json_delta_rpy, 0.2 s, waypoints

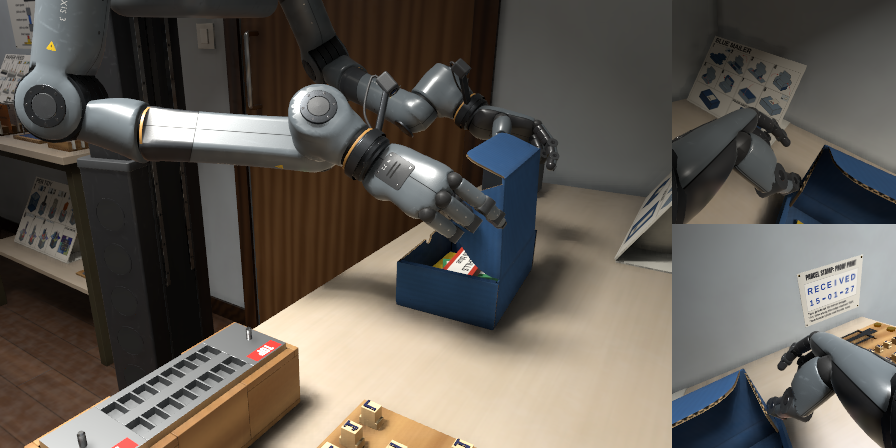R 531 -208 162, 62 46 -63, 61 -79 2, 27, tips 17 16 124, 26 74 125, 6 44 75, -13 40 67. L 589 73 163, 37 -68 -63, -88 -47 -1, 27, tips 17 -16 124, 26 -74 125, 6 -44 75, -13 -40 66. Base. Camera 577 -831 376, -32 88 -34, 94 33 -1

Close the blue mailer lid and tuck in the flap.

{"right": {"position": {"x": 1.4, "y": 11.1, "z": 0.0}, "rotation": {"roll": 0.0, "pitch": 0.0, "yaw": 5.0}, "thumb": {"thumb_x": 1.2, "thumb_y": -0.4, "thumb_z": 0.1}, "index": {"index_x": -0.2, "index_y": 0.7, "index_z": -0.4}, "middle": {"middle_x": 0.0, "middle_y": 0.5, "middle_z": -0.2}, "ring": {"ring_x": 0.0, "ring_y": 0.0, "ring_z": 0.1}}, "left": {"position": {"x": -1.6, "y": -13.3, "z": 0.0}, "rotation": {"roll": 0.0, "pitch": 0.0, "yaw": -5.0}, "grip": 0.29, "thumb": {"thumb_x": 0.3, "thumb_y": 1.4, "thumb_z": 0.1}, "index": {"index_x": 0.1, "index_y": 0.0, "index_z": 0.0}, "middle": {"middle_x": 0.0, "middle_y": 0.0, "middle_z": 0.2}, "ring": {"ring_x": 0.0, "ring_y": 0.4, "ring_z": -0.9}}}
